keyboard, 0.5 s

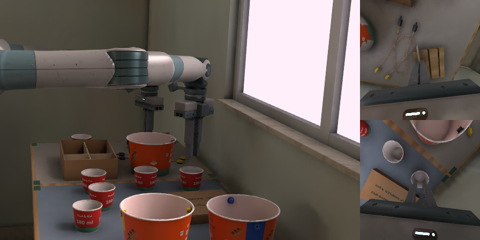R 58 441 1621, 0 100 0, 70 0 71, 18. L -100 502 2031, 0 100 0, -60 0 80, 2. Base. Camera 557, 1 21 98, 100 -5 0

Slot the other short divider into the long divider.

L> r27
